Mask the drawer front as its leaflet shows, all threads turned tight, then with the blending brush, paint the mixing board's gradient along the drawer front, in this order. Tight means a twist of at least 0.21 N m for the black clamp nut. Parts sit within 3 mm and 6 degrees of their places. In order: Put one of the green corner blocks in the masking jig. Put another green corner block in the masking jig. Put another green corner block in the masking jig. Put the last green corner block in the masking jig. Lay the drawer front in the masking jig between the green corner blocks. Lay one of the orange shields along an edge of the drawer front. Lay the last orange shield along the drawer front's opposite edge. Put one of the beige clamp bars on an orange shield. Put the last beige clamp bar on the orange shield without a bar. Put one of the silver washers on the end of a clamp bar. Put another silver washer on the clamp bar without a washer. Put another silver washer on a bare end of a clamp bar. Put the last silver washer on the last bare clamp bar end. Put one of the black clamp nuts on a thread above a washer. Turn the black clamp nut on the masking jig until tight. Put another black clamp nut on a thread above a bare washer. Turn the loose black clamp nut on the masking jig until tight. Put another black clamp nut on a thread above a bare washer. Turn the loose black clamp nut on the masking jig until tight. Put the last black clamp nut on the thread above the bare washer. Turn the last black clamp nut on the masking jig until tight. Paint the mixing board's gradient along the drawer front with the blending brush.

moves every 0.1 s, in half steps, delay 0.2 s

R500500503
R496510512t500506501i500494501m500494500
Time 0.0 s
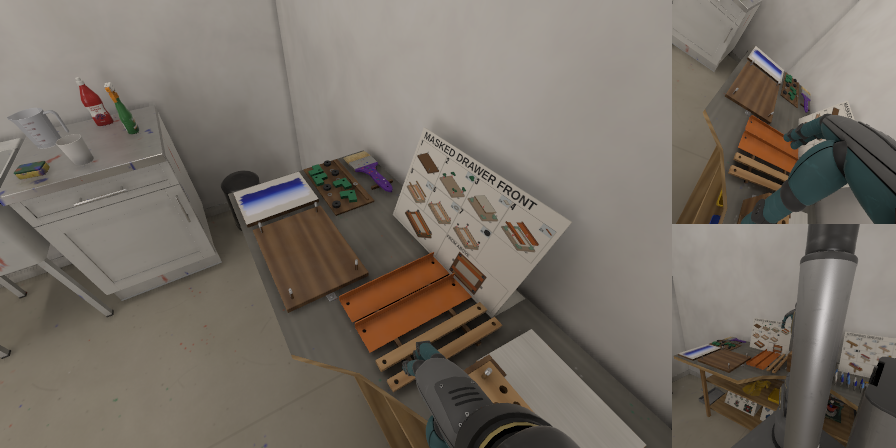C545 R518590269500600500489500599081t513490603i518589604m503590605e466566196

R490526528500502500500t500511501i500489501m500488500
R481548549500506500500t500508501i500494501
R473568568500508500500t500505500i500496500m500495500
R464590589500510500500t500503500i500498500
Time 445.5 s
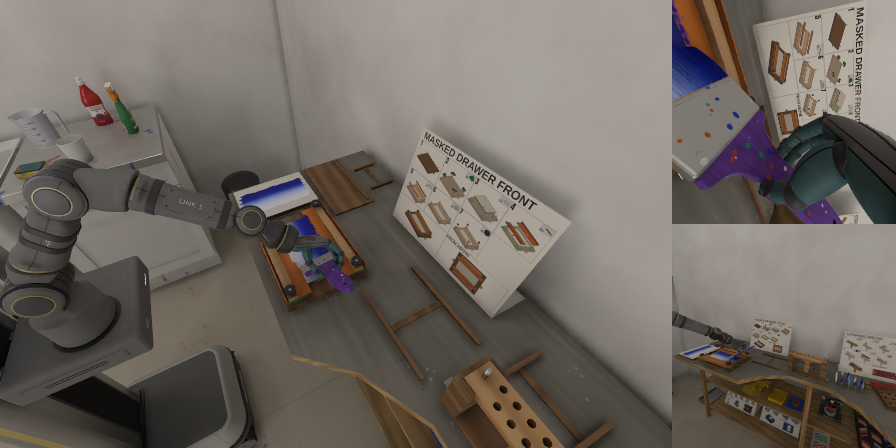C545 R490648355537582457587485547027t513520604i518559605m504560605e379580355

R536498424
R535494425
R529480439
R522462454
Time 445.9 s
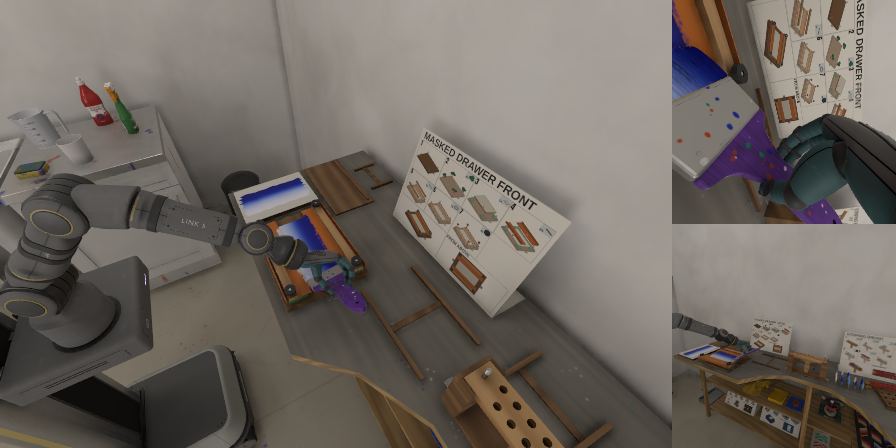C545 R495648344537582457587485547027t513520604i518559605m504560605e383582346

R514448470
R509440479
R506430487
R504422493
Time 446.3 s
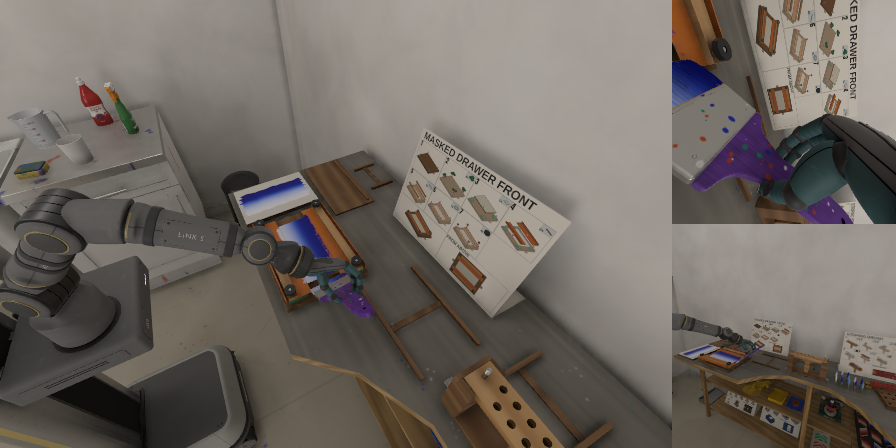C545 R499643337537582457587485547027t513520604i518559605m504560605e385583338

R503426497
R500436500t502529489i498482494
R500458500
hold
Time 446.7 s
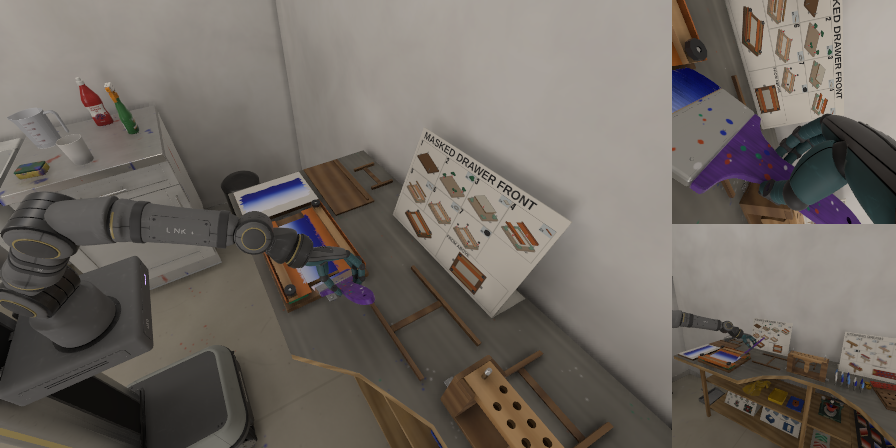C545 R500633336537582457587485547027t513520604i518559605m504560605e384582334

R500490500
hold
hold
hold
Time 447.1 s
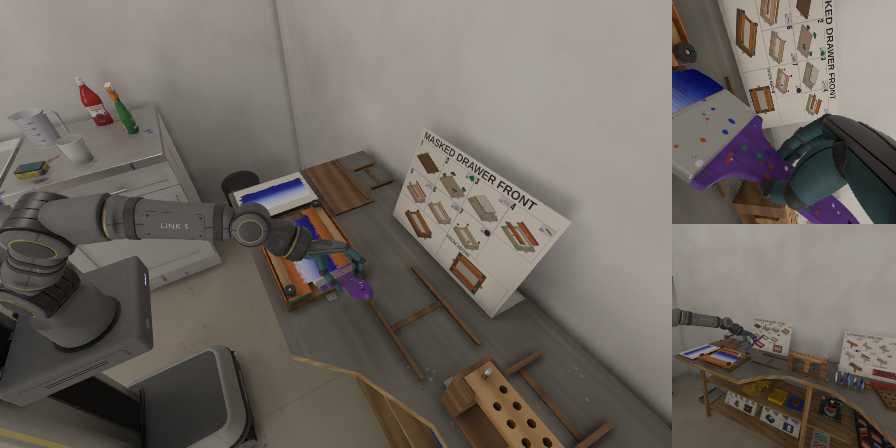C545 R500629336537582457587485547027t513520604i516559605m503560605e383582334

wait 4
Rt502530488
hold
hold
R498498519503500500500
R496498540
R491498568
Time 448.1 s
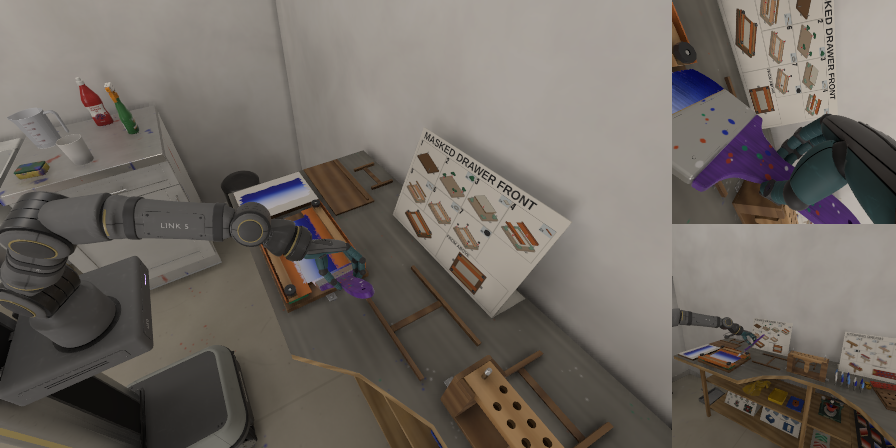C545 R500629336537582457587485547027t513520604i516559605m503560605e383582334

R489498589503498500500
R487496608506498499500
R485494619
R484494627506498499500e498500547
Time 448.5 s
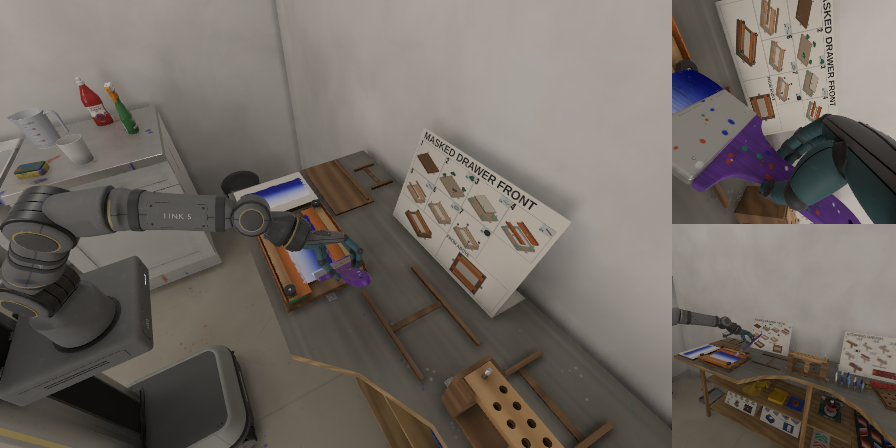C545 R499629344538583458587484547027t513520604i516559605m503560605e382581338

R485496629506498499500
R485496629507498498500
R485496629507498498500t501530488i501482494
R482494630507498498500
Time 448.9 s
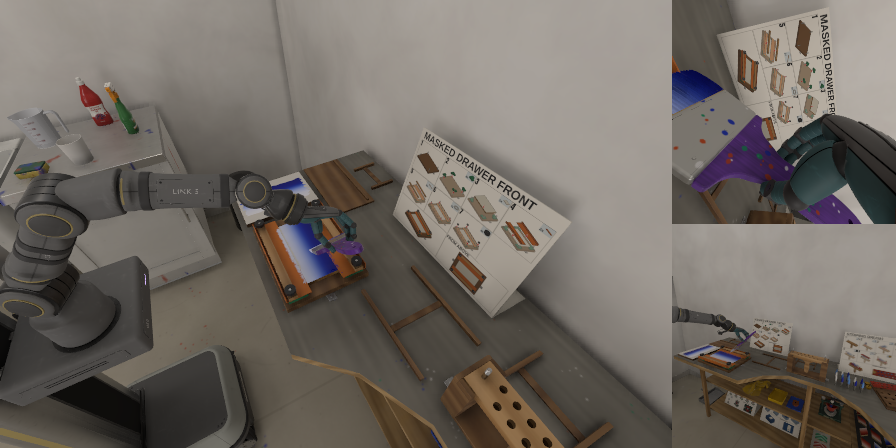C545 R496628362538584461586483547027t513520604i516559605m503560605e382581345

R483496628507498498500
R485496619506498499500
R488496606506498499500
R489496586
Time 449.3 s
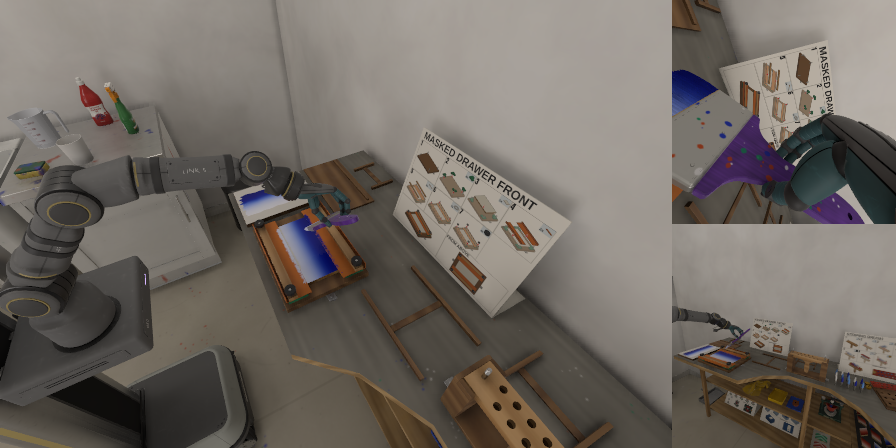C545 R494628382539585464586480548027t511520604i517559605m504561605e382582353

R491496568504498498500t505529488m500488496
R493498543
R497498523
hold
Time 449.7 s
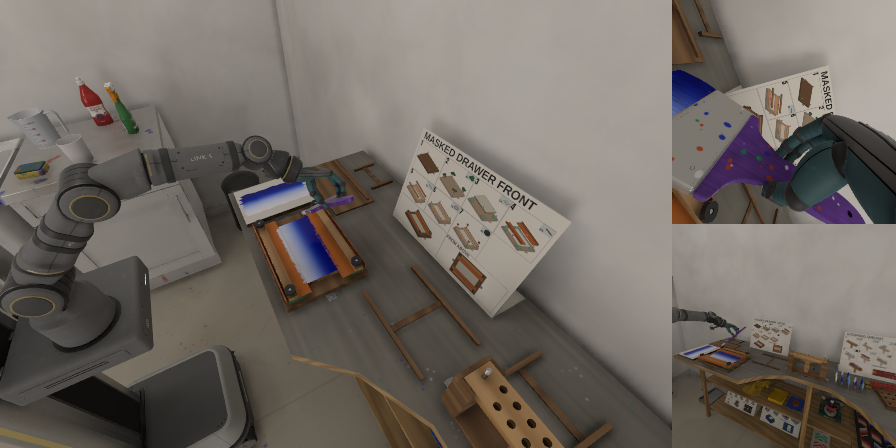C545 R492627396540585466585479548027t510520604i517559605m504561605e383586359

hold
R500498500t504530488i500481494
hold
hold
